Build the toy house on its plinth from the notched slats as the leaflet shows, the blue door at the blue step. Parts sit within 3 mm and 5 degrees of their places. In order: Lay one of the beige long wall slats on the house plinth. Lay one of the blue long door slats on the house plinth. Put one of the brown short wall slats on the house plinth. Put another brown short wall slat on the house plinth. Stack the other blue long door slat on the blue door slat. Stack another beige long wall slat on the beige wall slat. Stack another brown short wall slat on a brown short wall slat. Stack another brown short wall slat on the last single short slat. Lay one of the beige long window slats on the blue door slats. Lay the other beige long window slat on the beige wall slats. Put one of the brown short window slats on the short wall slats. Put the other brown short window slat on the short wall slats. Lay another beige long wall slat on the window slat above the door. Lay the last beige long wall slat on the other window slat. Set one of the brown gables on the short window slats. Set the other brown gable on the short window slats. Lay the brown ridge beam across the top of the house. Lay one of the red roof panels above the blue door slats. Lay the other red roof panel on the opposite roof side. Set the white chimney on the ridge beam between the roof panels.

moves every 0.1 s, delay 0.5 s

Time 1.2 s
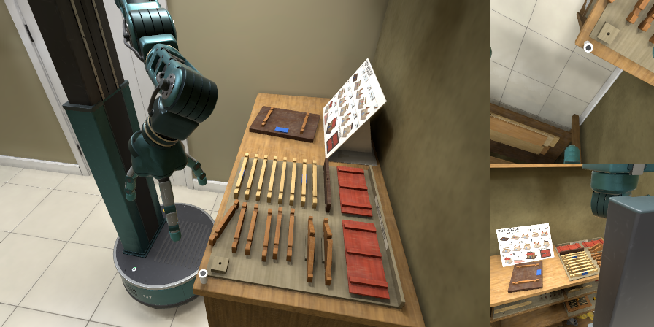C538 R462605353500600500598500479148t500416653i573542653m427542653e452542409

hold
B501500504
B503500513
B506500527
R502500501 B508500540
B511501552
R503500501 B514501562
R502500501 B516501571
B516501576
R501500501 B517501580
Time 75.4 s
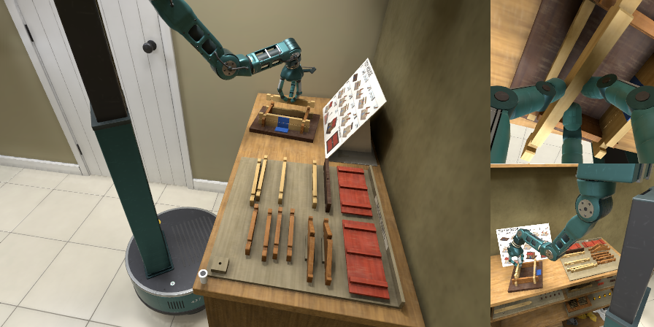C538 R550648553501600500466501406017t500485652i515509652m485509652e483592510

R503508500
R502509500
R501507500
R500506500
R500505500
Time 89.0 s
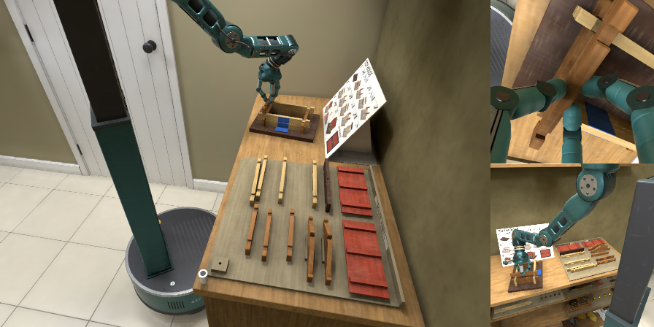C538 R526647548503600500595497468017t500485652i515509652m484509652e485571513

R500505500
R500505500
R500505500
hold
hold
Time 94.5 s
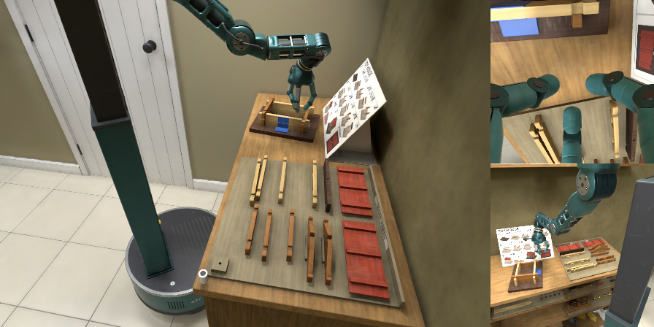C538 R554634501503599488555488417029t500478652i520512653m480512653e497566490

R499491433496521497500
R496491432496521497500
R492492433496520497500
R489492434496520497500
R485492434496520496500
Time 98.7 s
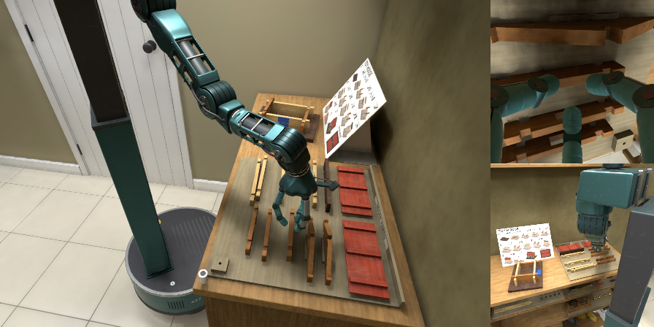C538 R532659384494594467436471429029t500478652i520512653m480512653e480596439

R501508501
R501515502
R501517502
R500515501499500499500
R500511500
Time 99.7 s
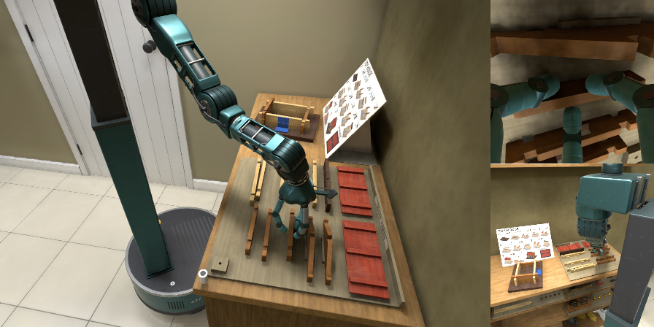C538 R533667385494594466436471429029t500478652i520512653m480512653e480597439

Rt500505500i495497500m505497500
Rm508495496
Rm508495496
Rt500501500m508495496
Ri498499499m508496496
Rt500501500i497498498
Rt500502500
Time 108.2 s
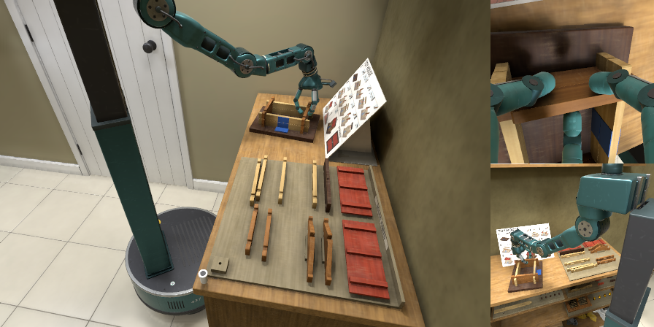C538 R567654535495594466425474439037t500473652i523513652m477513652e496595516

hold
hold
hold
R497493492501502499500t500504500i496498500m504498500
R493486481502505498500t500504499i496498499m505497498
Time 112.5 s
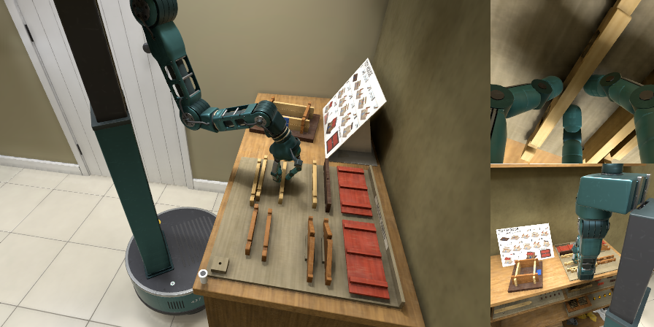C538 R531666443500600500402500518020t500484652i517510653m483510653e457625476

Ri493496497m507496497
hold
hold
R500497500
R500492500
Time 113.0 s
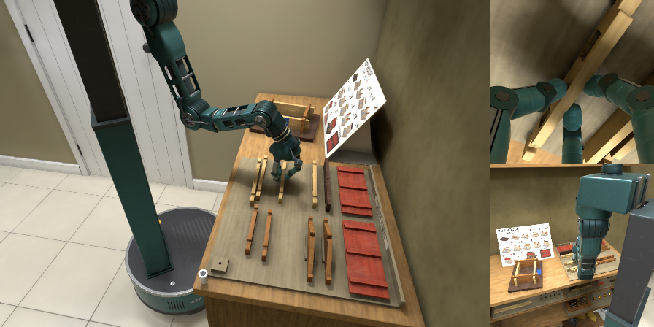C538 R531666443500600500402500518018t500485652i516510653m484509653e457625476

R500486500
R500482500
R500481500
R500483500
R500490500
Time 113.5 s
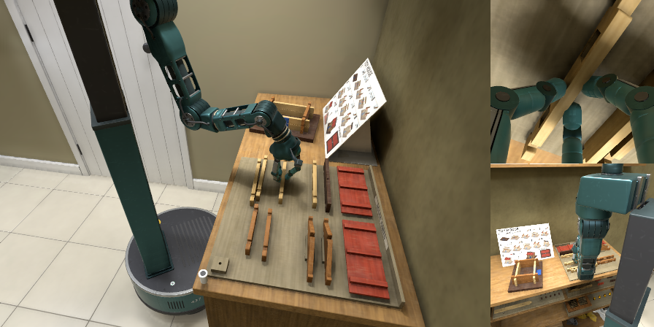C538 R531665443500600500402500518017t500485652i516509653m484509653e457625476

hold
hold
hold
R501492509500496500500
R502484519500490500500
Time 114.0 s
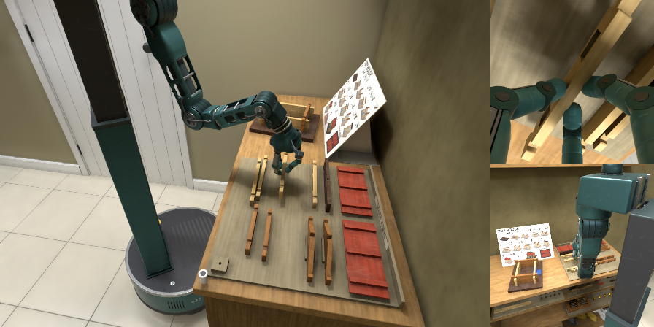C538 R531657443500600500402501518017t500485652i515509653m484509653e459624474

R505478534500483500500
R506478547500477501500
R507479558500472501500
R507481564500469500500
R507482567501468500500
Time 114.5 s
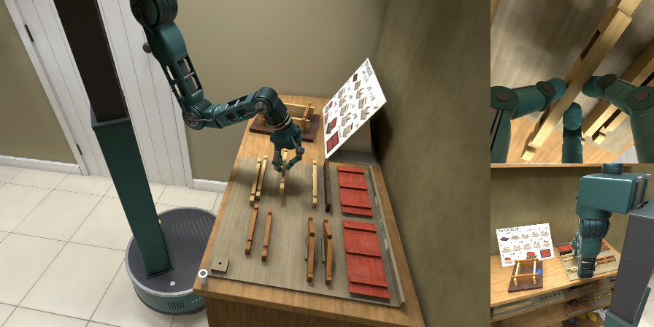C538 R532654446500600500401500512017t500485652i515509653m485509653e460624475

R508482568501467501500
R508482567501467501500
R508484567501467500500
R508490567501467500500
R508497567501468501500
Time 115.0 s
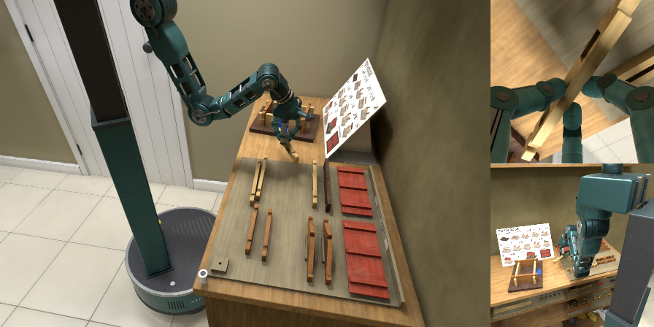C538 R535643475500600499407500464017t500485652i515509653m485509653e465623481

R507506560501471501500
R506512551501475500500
R504515536501482500500
R503514523501489500500
R501509510501495500500
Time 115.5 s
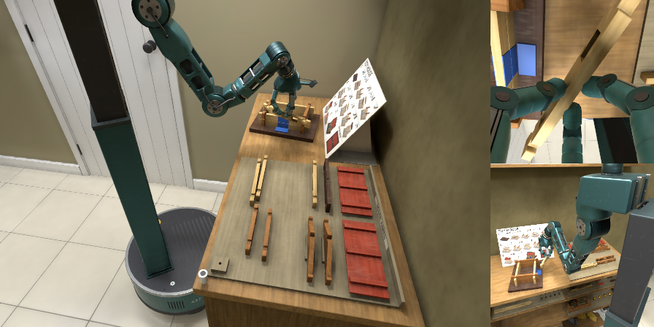C538 R539637509500600499442499419017t500485652i515509653m485509653e475618491

R501504503
hold
hold
R500503500
R499507500
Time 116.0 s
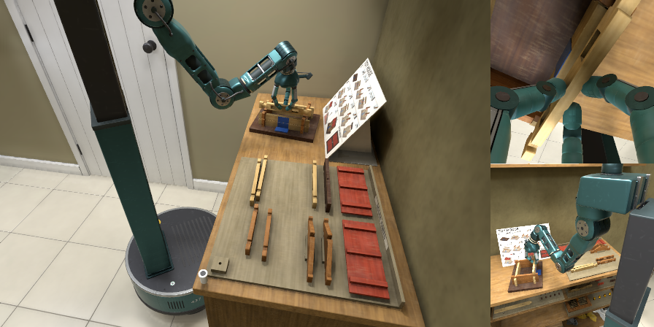C538 R540643526500600499467499406017t500485652i515509653m485509653e478616498

R499509500
R500508500
R500506500
R500505500
R500505500
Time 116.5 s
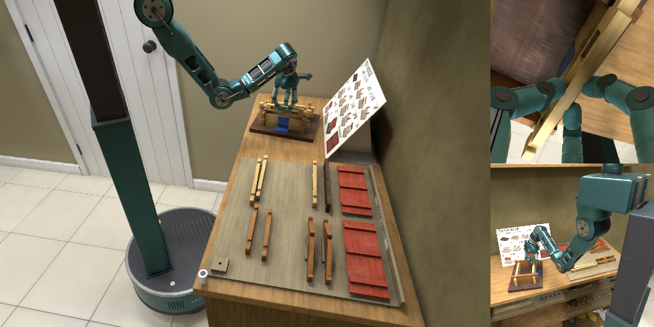C538 R540645526500600499467499406017t500485652i515509653m485509653e477617497

R500505500
hold
hold
Rt500507497i500500499m500500499
Rt500502499i500500499m500500499
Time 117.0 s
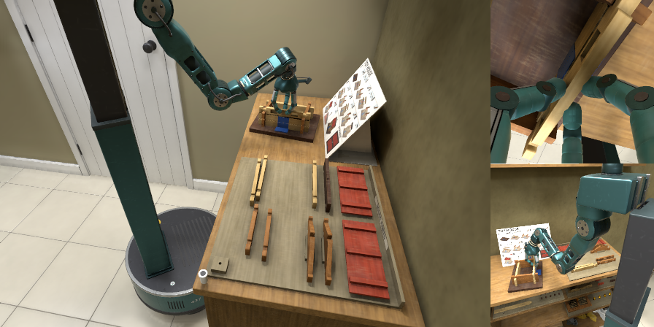C538 R540648526500600499467499406017t500485652i515509653m485509653e476617497

Rt500499500i501500500m499500500
Rt500499500
Rt500498499i502501500m498501500
Ri502501500m498501500
Rt500495500i504503500m496503500
Ri503502500m497502500
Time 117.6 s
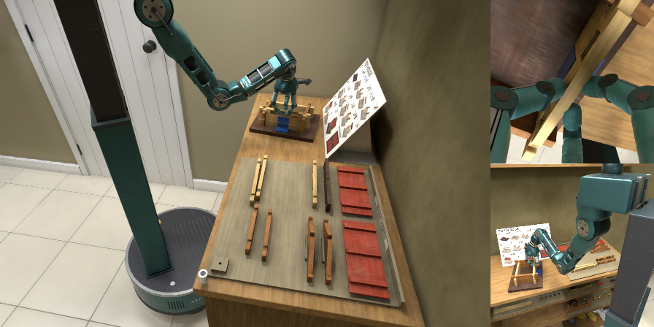C538 R540649526500600499467499406019t500484653i516509652m484509653e476617497

R500498500i501501500m499501500
R500488499
R501477494
R505473477500502500500
R509479459500505500500
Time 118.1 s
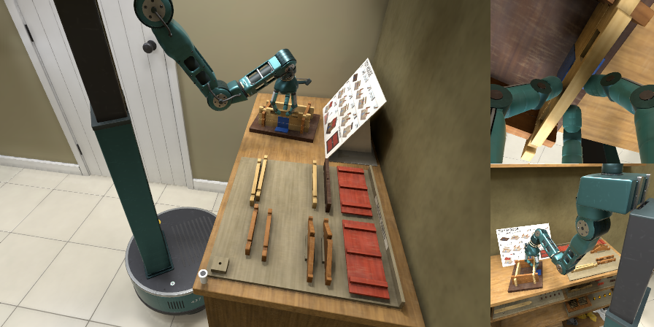C538 R540649526500600499467499406028t500478652i520511653m480511653e475617497

R512491445500507500500
R513503437500508500500
R513511435500508500500
R513513435500508500500
R513513436500508500500
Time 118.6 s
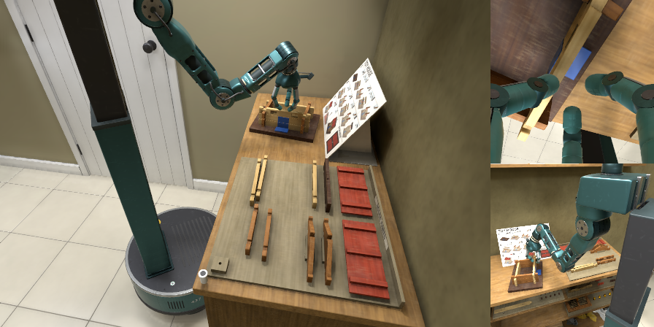C538 R542640518500600500464500407029t500477653i520511653m480511653e479615494

R513513436499508500500
R514513435499508500500
R514513435499507499500
R513514436500507499500
R513515438500508499500
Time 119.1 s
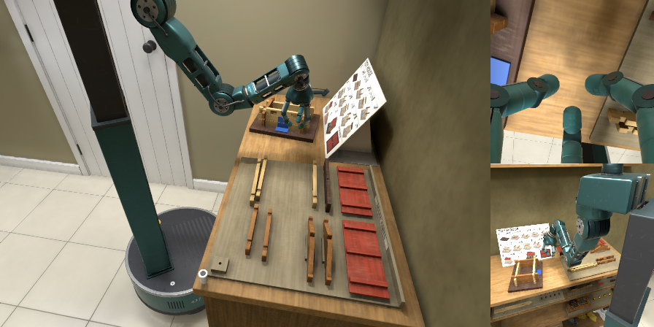C538 R549644485500600501451500413029t500477653i519511653m480511653e481614479

R511516445499507500500
R509517455499505500500
R507517469499504499500
R504514482
R502508493
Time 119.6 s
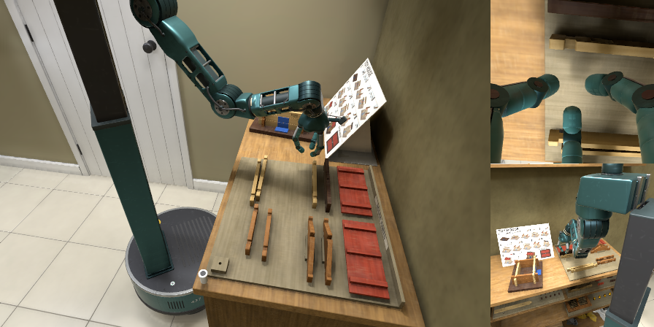C538 R556651452500600501440501420029t500477653i519511653m480511653e487606464

R501502498
hold
hold
R500507501500500501500
R500513502
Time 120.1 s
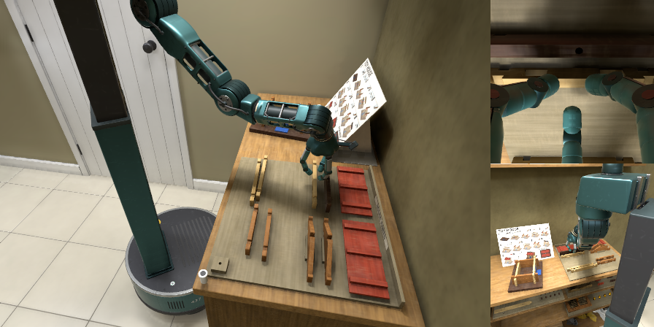C538 R559659437500600500435500424029t500477653i519511653m480511653e490600456

R500515502
R500514501
R500511500
R499507500
hold
hold
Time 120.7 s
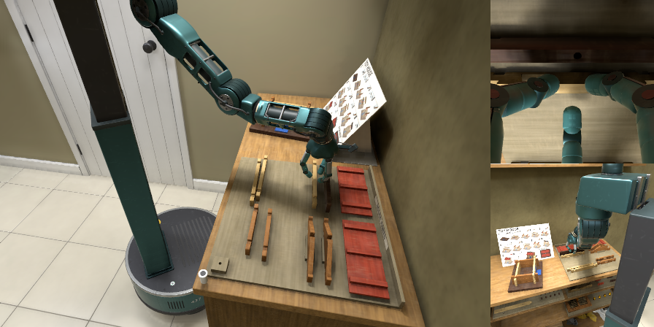C538 R559662437500600500435500424029t500477653i519511653m480511653e491599456

R500500500
hold
Rt500505500i496498500m504498501
Rm508495497
hold
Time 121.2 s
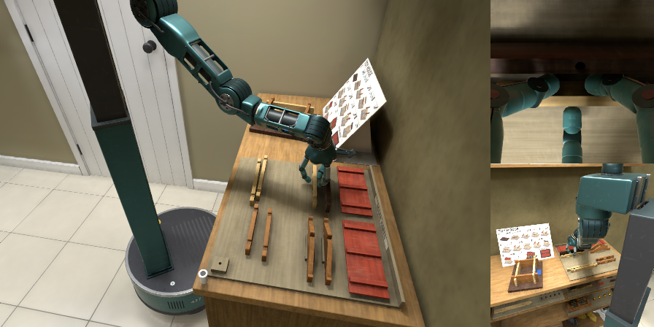C538 R559666437500600500435500424029t500477653i519511653m480511653e491599456

Rm508495496
Ri498499500m508495496
Rt500502499i497498499
Ri496498498
Rt500503498i495497497
Rt500504498i494497497
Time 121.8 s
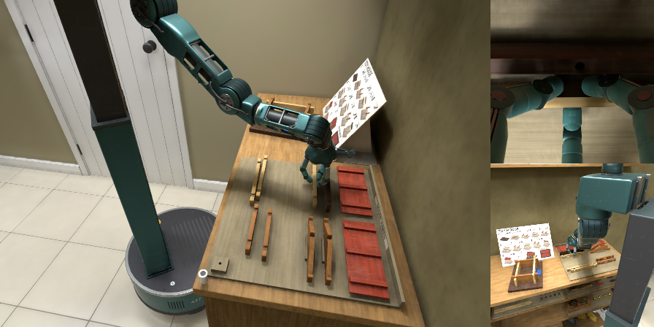C538 R559666437500600500435500424020t500482653i517510653m486508651e491599456

hold
hold
R500496500
R500492500
R500486501
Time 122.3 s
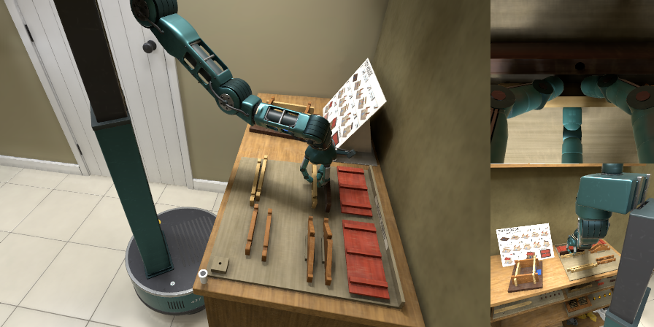C538 R559666437500600500435500424018t500482652i515509652m486508651e491599456

R500482501
R500481500
R500484500
R500490500
R500496500
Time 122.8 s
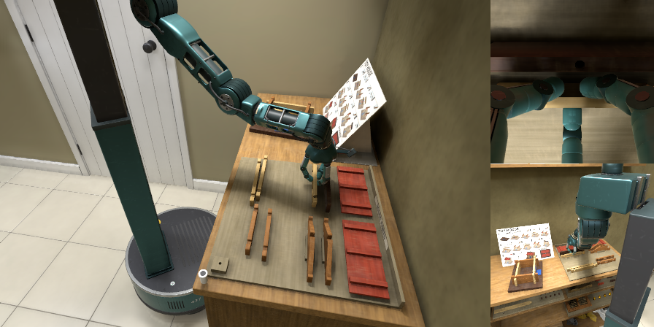C538 R559664437500600500435500424017t500482652i515509652m486508651e490599456

hold
hold
R503491507501498500500
R506482516501495500500
R511475530500489500500
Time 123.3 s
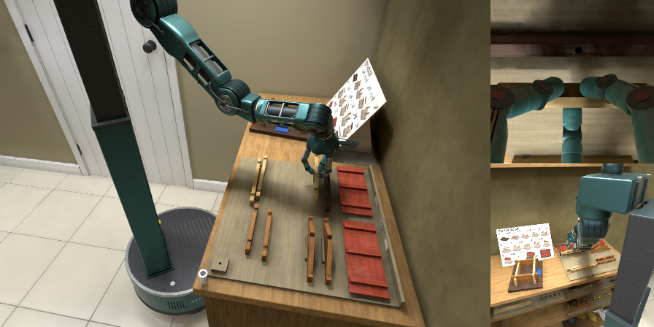C538 R559657438500600500435500424017t500482652i515509652m486508651e490600456

R514474543500485500500
R516474554501482500500
R515476560501480500500
R512477563501478499500
R510477564501478499500
R507478564501478499500
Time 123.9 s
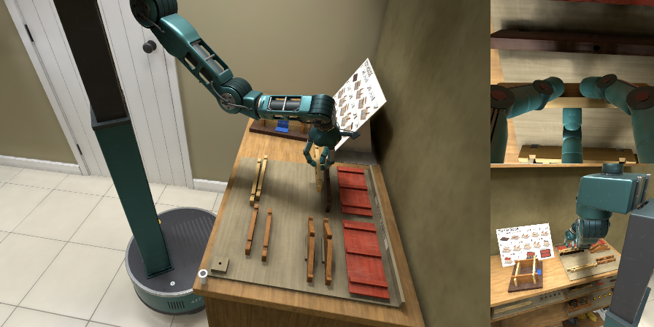C538 R562649446500600500444500417017t500482652i515509652m486508651e494598461

R504480565501478500500
R500486567501478500500
R497493568501478500500
R492497568501477499500
R489498567501477498500
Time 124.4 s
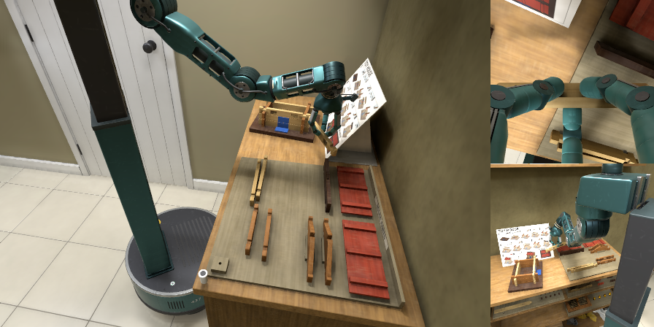C538 R569637477501600501477502403017t500482652i515509652m486508651e502594475

R485500567502479497500
R483503566503481497500
R479509564502479498500
R478515560500477500500
R478518553499479501500
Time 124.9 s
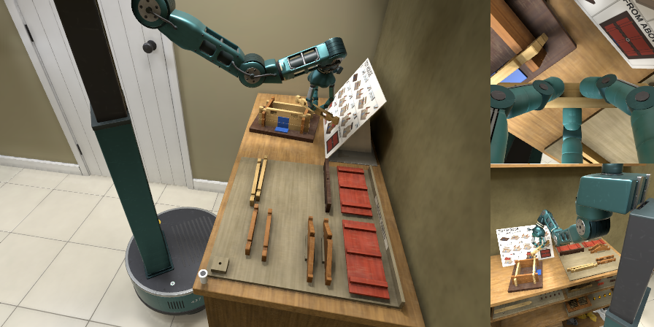C538 R567632512501600503518502402017t500483652i515508652m486508651e505591492

R480519544499482501500
R485518530500488500500
R490515518501493499500
R495509507
R498504502500499500500
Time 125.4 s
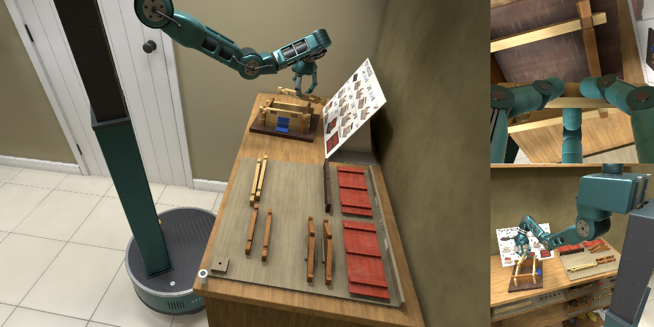C538 R557636545502600505553503415017t500483652i515508652m486508651e502590510

hold
hold
R501502500
R500505501
R500507500
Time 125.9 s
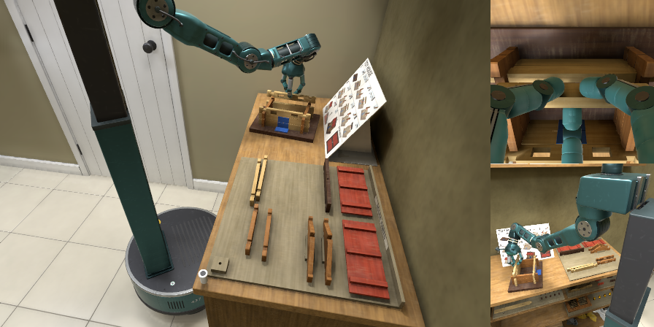C538 R551644556502600505566502425017t500483652i515508652m486508651e500590515

R500508500
R500507500
R500505500
R499505500
R500505500
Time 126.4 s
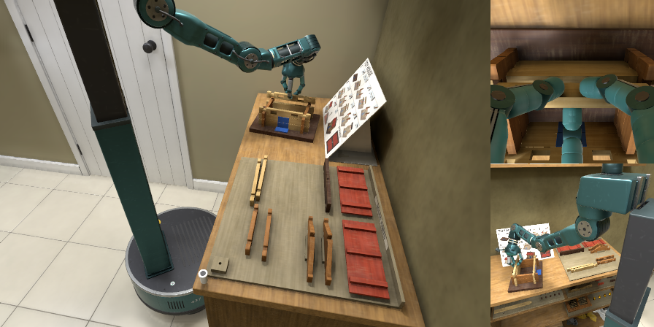C538 R551645557502600505566502425017t500483652i515508652m486508651e501589515

hold
hold
hold
Rt500499500i501500500m504498498
Rt500499500i499500500m501500500
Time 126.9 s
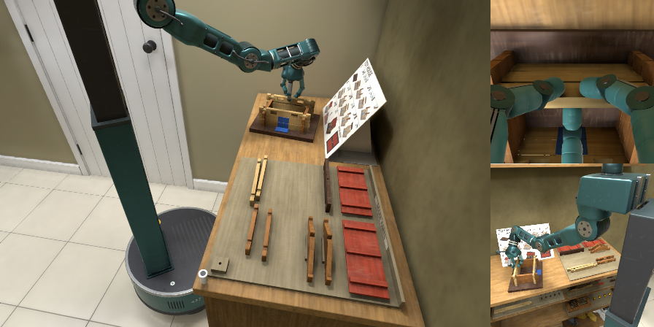C538 R551649557502600505566502425017t500483652i515508652m486508651e501589515

Ri501500500m499500500
Rt500499500i501501500m499501500
Rt500498500i502501500m498501500
Rt500497500i502501500
R500498500t500498500i502501500
R500489500
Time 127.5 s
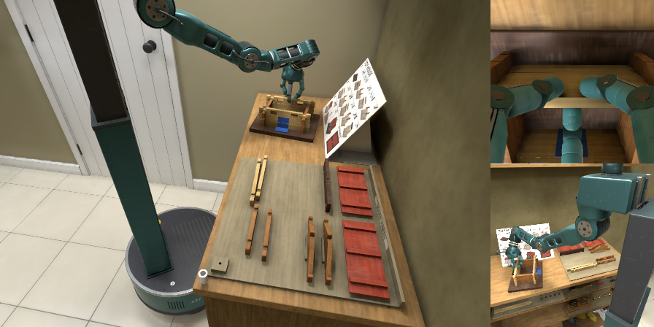C538 R551649557502600505566502425019t500482652i515509652m485509652e501589515

R502478497500501501500
R509474482499504501500m499500500
R518476464499509500500t500499500i501501500m498501500
R523482448501516497500
R524486439502521494500
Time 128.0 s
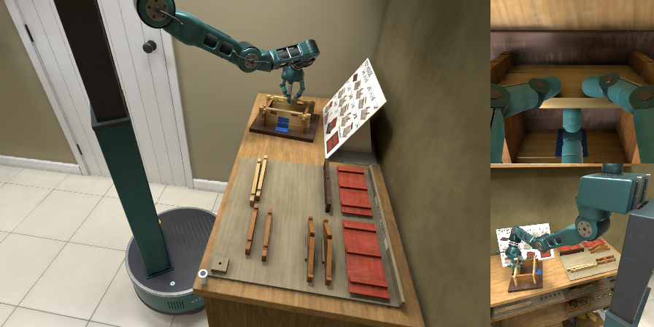C538 R551649557502600505566502425024t500479652i517510652m483510652e501589515

R521491435502521494500
R518495435500519496500
R515500435499516498500
R512504434497514500500
R509506433497513501500
